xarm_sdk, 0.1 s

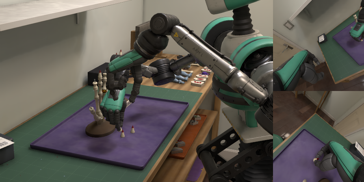R 463 -19 87, -10 -19 -98, 39 90 -21, 0, tips 15 36 124, 17 57 126, 6 45 64, -10 42 57, -22 41 52. L 460 300 304, 0 0 -100, -94 34 0, 16, tips 15 -25 125, 15 -68 125, 7 -44 74, -10 -41 66, -22 -39 60. Base. Camera 489 1299 644, -6 -95 -31, -100 5 3
right.set_servo_cartesian([463.3, -18.6, 87.2, -167.6, -1.2, 156.5])
right.set_gripper_position(0)
right.move_thumb(14.9, 36.0, 124.2)
right.move_index(16.7, 57.1, 125.7)
right.move_middle(6.5, 44.5, 64.0)
right.move_ring(-9.8, 41.5, 56.9)
right.move_little(-21.7, 41.1, 51.6)
left.set_servo_cartesian([459.6, 300.4, 303.7, 180.0, -0.3, -110.1])
left.set_gripper_position(144)
left.move_thumb(15.3, -24.8, 124.5)
left.move_index(15.1, -68.4, 125.1)
left.move_middle(6.6, -43.7, 74.2)
left.move_ring(-10.1, -40.6, 66.2)
left.move_little(-21.6, -38.7, 59.8)
base.move(0.0, 0.0, 0.0)

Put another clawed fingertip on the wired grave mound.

right.set_servo_cartesian([505.2, -34.5, 116.3, -157.1, -1.3, 156.6])
right.move_thumb(16.0, 44.0, 122.2)
right.move_index(17.4, 48.7, 123.0)
right.move_middle(6.5, 45.5, 62.4)
right.move_ring(-9.9, 42.0, 56.5)
right.move_little(-21.4, 41.1, 51.5)
left.set_servo_cartesian([459.5, 300.3, 303.7, 180.0, -0.3, -110.1])
left.set_gripper_position(139)
left.move_thumb(15.4, -24.9, 124.5)
left.move_index(15.0, -67.4, 125.1)
left.move_middle(6.6, -43.4, 74.0)
left.move_ring(-10.2, -40.7, 66.3)
left.move_little(-21.1, -39.2, 59.4)
base.move(-0.1, -0.1, 0.0)
